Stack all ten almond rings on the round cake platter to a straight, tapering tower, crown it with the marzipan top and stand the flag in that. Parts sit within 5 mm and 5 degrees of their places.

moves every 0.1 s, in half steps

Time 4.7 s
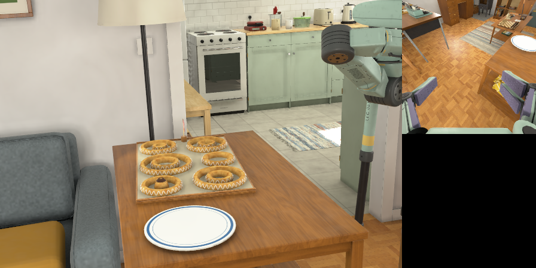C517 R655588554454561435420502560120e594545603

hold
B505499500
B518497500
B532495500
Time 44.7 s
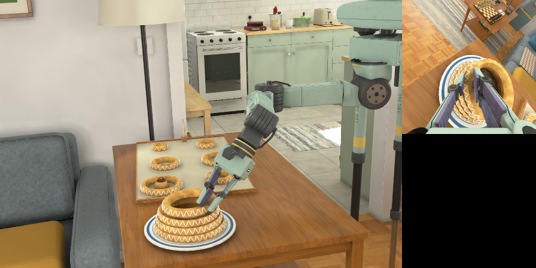C517 R494629521441574468424463553018e547588630

R500508500
R500504500501500502510
R500502500500500500507
R500500500500500500500
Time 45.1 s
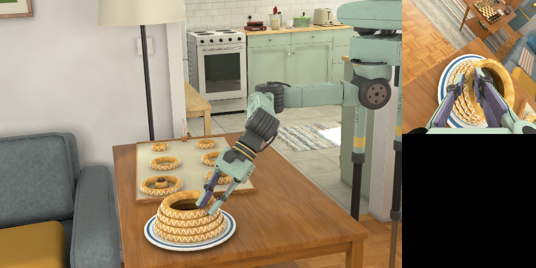C517 R494631521441574468424462553025e547589630

hold
R503496500500500500505
R513478501
R523456508
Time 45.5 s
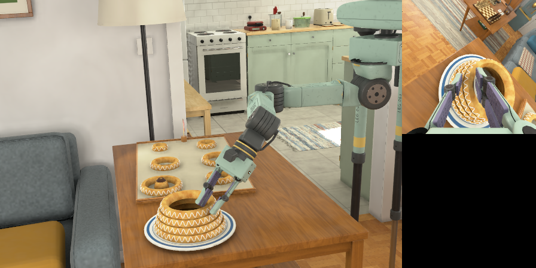C517 R495629521441574468424462553030e547588630

R525444534
R519446563
R507460591499502498500
R495478605500502497503e494498598
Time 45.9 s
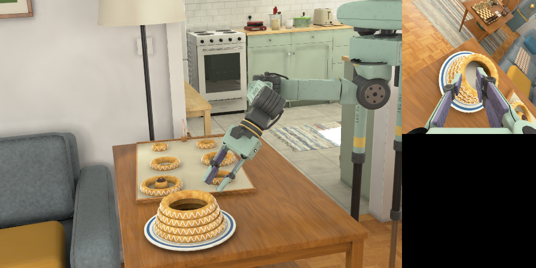C517 R499618533440574468424462553030e545583642

R484492611500502497500
R479502611
R475506612499502498500
R473512609
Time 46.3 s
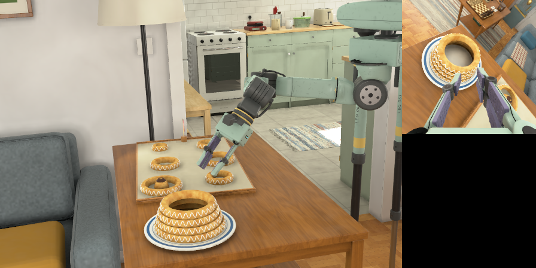C517 R496617554441574468425463554033e546585665

R468518609500502497500
R466522606499502496500
R462528601
R457536598
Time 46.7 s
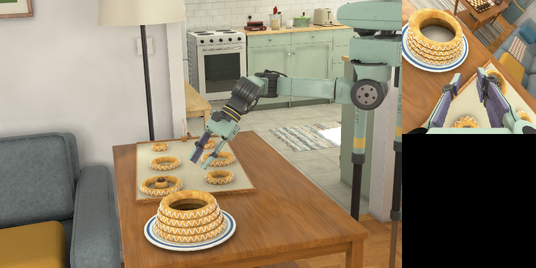C517 R488622580442575468425465556033e552589684

R455542582
R456544559499502498500
R463538531
R473532510
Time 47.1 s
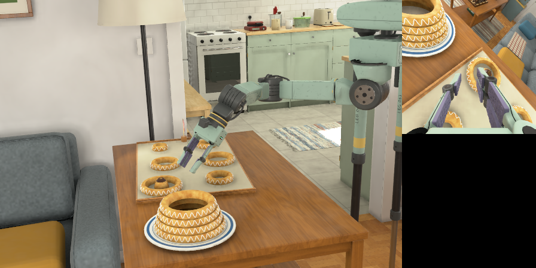C517 R479630593442575468425466556033e556595693

R483520497
R489512495
R493508497
R496506498
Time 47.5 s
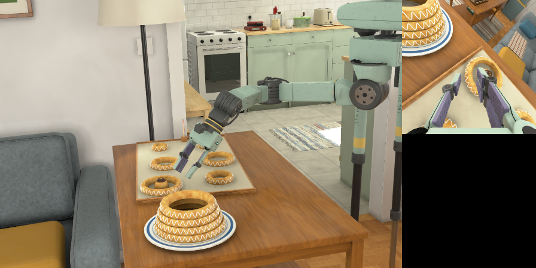C517 R476634593442575468425466556033e555597691

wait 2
R500500500
hold
R497504500
R488516494
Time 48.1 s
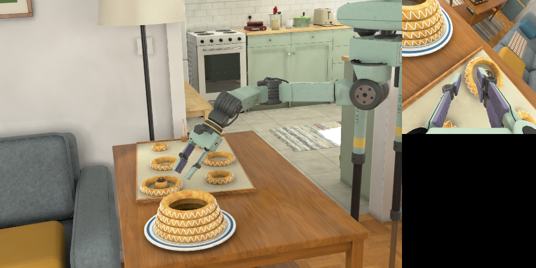C517 R476634592442575468425466556033e555597691

R476528488
R471536484502502499500
R471538484
R478530486500500500500
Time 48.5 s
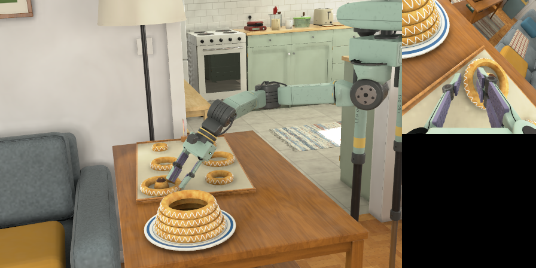C517 R471641590442576469425466557033e553600685

R483524490498500501492
R489514495
R494508499
R497506502
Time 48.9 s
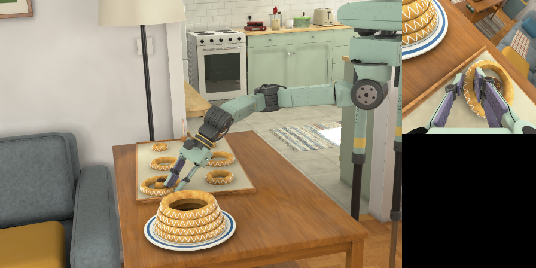C517 R468644588442575468425466557025e552602683

hold
R498506501502500499489
hold
hold
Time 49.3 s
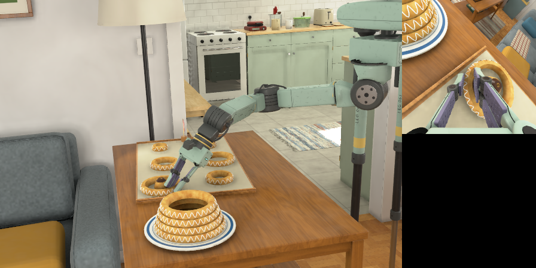C517 R468645588442575469425466557019e552602683

hold
R500502503
R500484503500500500494
R502462499
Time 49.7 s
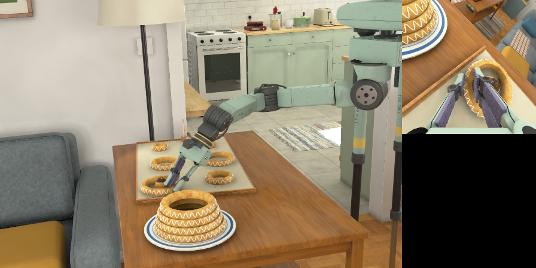C517 R468644588442575469425466557018e552601684

R509432481500498500500
R516418461501494502500
R525422440501492502500
R532436425500492500500
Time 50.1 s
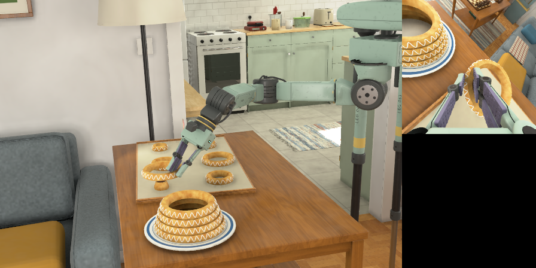C517 R471628581443575467423466554018e550593679

R535446415500490500500
R537452411501490502500
R540460409501490502500
R541464403498488501500
